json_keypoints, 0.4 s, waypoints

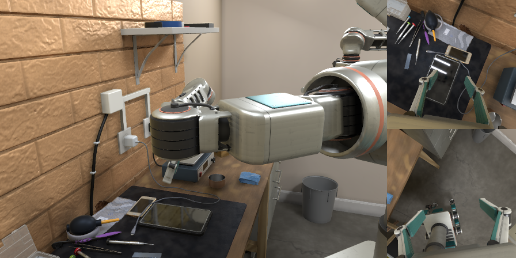R 486 -232 252, 0 0 -100, 0 -100 0, 144. L 453 552 137, 12 33 -94, 85 -52 -7, 78. Camera -417 860 560, 87 -39 -29, -42 -91 -3
{"right": {"points": [486.6, -232.5, 371.7, 486.4, -150.4, 251.8, 486.5, -314.3, 251.6]}, "left": {"points": [437.9, 512.7, 249.7, 494.5, 526.8, 133.8, 410.7, 578.0, 140.9]}}

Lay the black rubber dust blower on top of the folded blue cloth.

{"right": {"points": [486.5, -232.4, 371.7, 486.4, -150.3, 251.7, 486.5, -314.3, 251.7]}, "left": {"points": [440.4, 675.6, 240.7, 497.3, 723.8, 134.6, 399.9, 738.6, 134.8]}}
